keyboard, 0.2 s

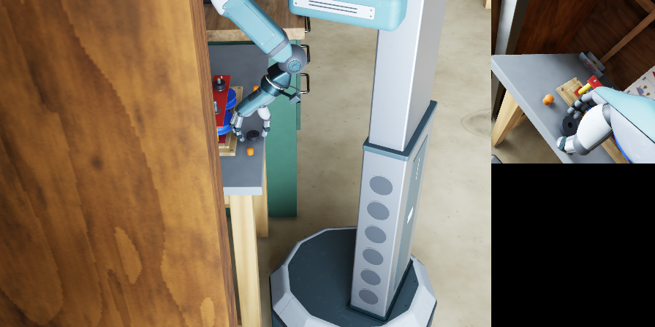R -36 971 1317, 0 100 0, -99 0 -12, 46, tips 15 17 124, 24 78 126, 7 78 126. Base. Camera 1847, -4 63 77, 100 6 0

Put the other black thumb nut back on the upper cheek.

> x8 thumb 0 5 0 index 0 -6 0 middle 0 -6 0
